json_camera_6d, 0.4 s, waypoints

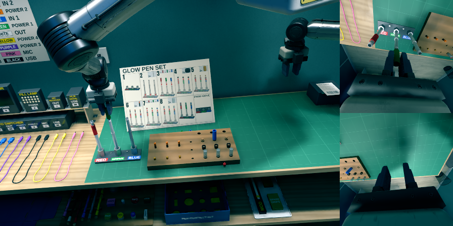R 495 -171 1098, 10 82 56, 99 -13 2, 32. L -239 -11 1010, 10 82 56, 100 -9 -4, 15. Base. Camera 770, -9 -82 -56
{"right": {"position": [0.495, -0.171, 1.098], "rotation": [-0.090, -0.553, 0.828, 0.991, -0.129, 0.021], "gripper": 0.032}, "left": {"position": [-0.239, -0.011, 1.010], "rotation": [-0.012, -0.562, 0.827, 0.995, -0.086, -0.044], "gripper": 0.015}, "base": [0.000, 0.000, 0.000]}

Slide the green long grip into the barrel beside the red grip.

{"right": {"position": [0.495, -0.171, 1.098], "rotation": [-0.090, -0.553, 0.828, 0.991, -0.129, 0.021], "gripper": 0.032}, "left": {"position": [-0.237, -0.005, 1.016], "rotation": [-0.012, -0.562, 0.827, 0.995, -0.086, -0.044], "gripper": 0.011}, "base": [0.000, 0.000, 0.000]}
